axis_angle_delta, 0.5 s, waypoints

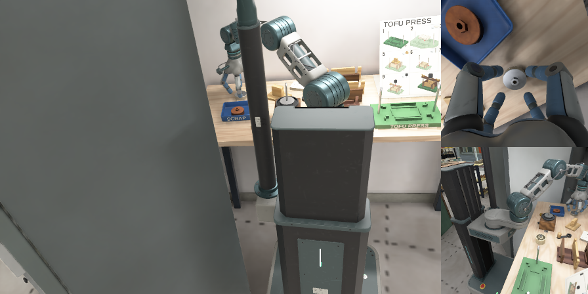R 545 382 44, 0 0 -100, 98 20 0, 66, tips 0 -43 158, 43 0 157, 0 42 158, -42 0 157. Base. Camera -867 -30 891, 73 29 -62, 24 -96 -17

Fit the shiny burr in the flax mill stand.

position: 0.0 0.1 -2.4; rotation: 0.32 0.15 0.94 0.2; gripper: 6.6; thumb: 0.0 0.0 0.0; index: 0.0 0.0 0.0; middle: 0.0 0.1 0.0; ring: 0.0 0.0 0.0
base: 0.0 0.0 0.0
